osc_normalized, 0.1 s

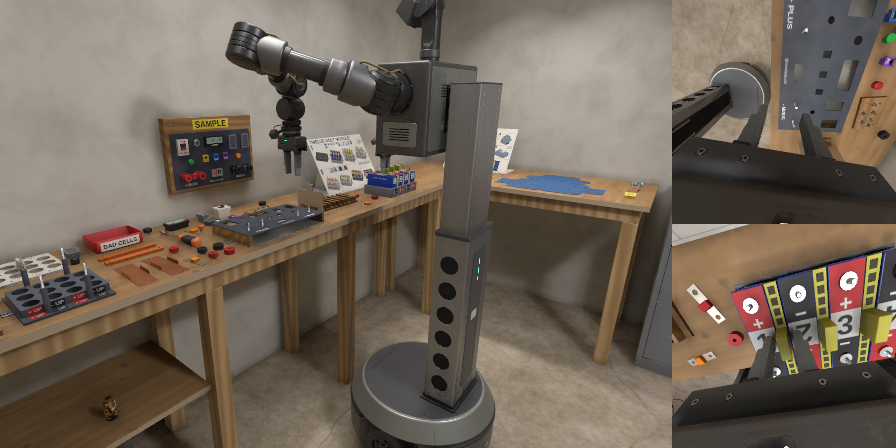R 475 -430 968, -1 0 -100, -2 -100 0, 26. L 401 281 1072, 0 0 -100, 98 -18 0, 46. Base. Camera -596 1266 1321, 60 -74 -30, -77 -63 0

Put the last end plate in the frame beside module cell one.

[-0.001, 0.000, 0.014, 0.000, 0.000, 0.000, 0.53, 0.000, 0.000, 0.000, 0.000, 0.000, 0.000, 0.17, 0.000, 0.000, 0.000]
